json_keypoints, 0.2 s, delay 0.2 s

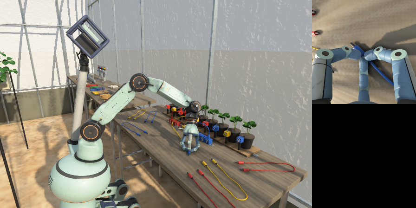R 397 -350 7, -41 -40 -82, 58 58 -57, 7, tips 0 -15 133, 9 4 133, -9 4 133. Base. Camera -228 -1028 561, 50 82 -30, 85 -52 -1
{"arm": {"points": [446.2, -302.0, 104.9, 388.9, -357.6, 14.3, 404.6, -341.9, -1.2], "thumb": [0.0, -14.8, 132.5], "index": [8.8, 4.5, 133.2], "middle": [-9.1, 4.3, 133.3]}, "base": [0.0, 0.0, 0.000]}

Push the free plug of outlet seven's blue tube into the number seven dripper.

{"arm": {"points": [445.5, -303.0, 124.4, 390.3, -356.4, 31.8, 401.8, -344.8, 20.3], "thumb": [0.0, -8.8, 129.5], "index": [0.9, 0.4, 127.7], "middle": [-1.3, 1.1, 127.8]}, "base": [-0.1, 0.0, 0.000]}
